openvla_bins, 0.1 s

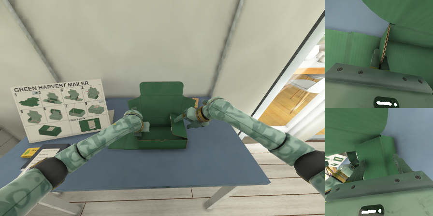R 108 82 573, -52 39 76, 83 43 35, 78. L -121 136 635, 1 40 92, 100 1 -1, 3. Base. Head 0 39. Camera 523, 0 -78 -63

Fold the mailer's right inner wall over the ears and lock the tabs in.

128 128 128 128 128 128 182 128 128 128 128 128 128 11 128 128 128 128 128
